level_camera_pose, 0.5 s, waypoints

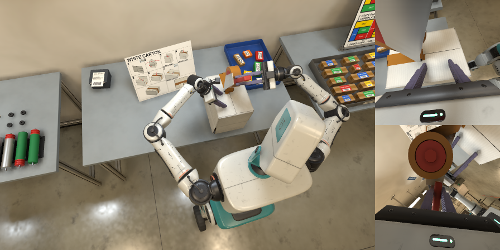R 251 848 631, -98 17 -8, 16 50 -85, 22. L 204 1024 632, 62 78 12, 18 0 -98, 71. Base. Camera 1264, 1 91 42, 100 -1 0
R563712408402517492516550415022 L551756408562578512518500402071 B500500500

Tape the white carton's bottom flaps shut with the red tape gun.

R555713417403518487520547414000 L543759417560579514522500403070 B462501474
